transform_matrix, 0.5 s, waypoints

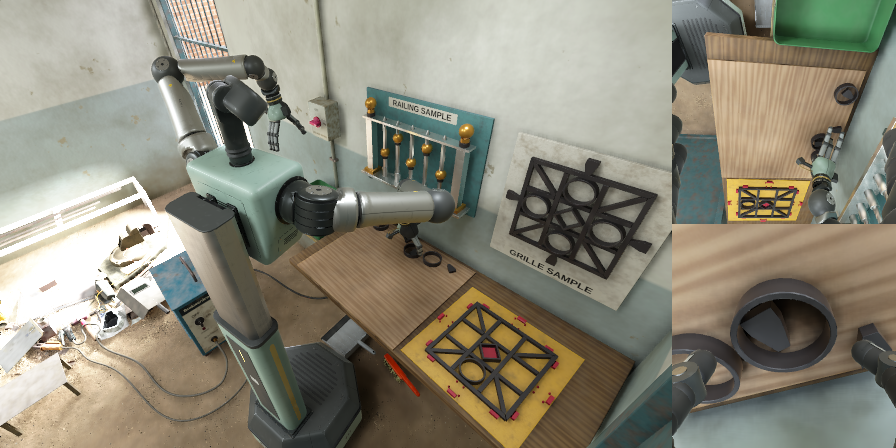R 571 -256 56, 22 -11 -97, 47 88 0, 88, tips 0 -54 145, 23 103 129, 0 52 147, -23 103 129. L 444 245 488, 5 -18 -98, 98 -17 8, 126, tips 0 76 145, 23 -74 147, 0 -74 147, -23 -74 147. Base. Camera -403 -732 1058, 57 53 -63, 61 -78 -10
right matrix: -0.853 0.474 0.217 0.571 0.460 0.881 -0.114 -0.256 -0.245 0.002 -0.969 0.056; gripper: 0.088; thumb: 0.000 -0.054 0.145; index: 0.023 0.103 0.129; middle: 0.000 0.052 0.147; ring: -0.023 0.103 0.129
left matrix: 0.182 0.982 0.051 0.444 0.970 -0.171 -0.175 0.245 -0.164 0.081 -0.983 0.488; gripper: 0.126; thumb: 0.000 0.076 0.145; index: 0.023 -0.074 0.147; middle: 0.000 -0.074 0.147; ring: -0.023 -0.074 0.147
base: 0.000 0.000 0.000

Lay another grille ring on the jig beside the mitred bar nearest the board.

right matrix: -0.854 0.474 0.217 0.571 0.460 0.881 -0.115 -0.256 -0.245 0.002 -0.969 0.039; gripper: 0.081; thumb: 0.000 -0.051 0.145; index: 0.023 0.103 0.130; middle: 0.000 0.048 0.147; ring: -0.023 0.103 0.130
left matrix: 0.182 0.982 0.051 0.444 0.970 -0.171 -0.175 0.245 -0.163 0.081 -0.983 0.488
